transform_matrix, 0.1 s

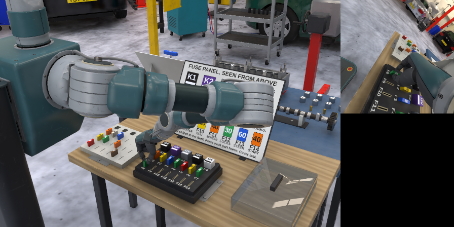R 366 -10 916, 0 5 -100, 5 100 5, 0, tips 16 39 123, 16 55 125, 6 45 63, -10 43 56, -22 42 51. Base. Camera -364 -674 1610, 70 53 -47, 59 -81 -4
matrix: -0.999 0.048 -0.001 0.366 0.047 0.998 0.050 -0.010 0.003 0.050 -0.999 0.916; gripper: 0.000; thumb: 0.016 0.039 0.123; index: 0.016 0.055 0.125; middle: 0.006 0.045 0.063; ring: -0.010 0.043 0.056; little: -0.022 0.042 0.051
base: 0.000 0.000 0.000

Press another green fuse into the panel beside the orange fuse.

matrix: -0.999 0.048 0.000 0.366 0.048 0.998 0.042 -0.013 0.002 0.042 -0.999 0.908; thumb: 0.021 0.072 0.106; index: 0.023 0.021 0.105; middle: 0.006 0.045 0.064; ring: -0.010 0.043 0.057; little: -0.021 0.041 0.051
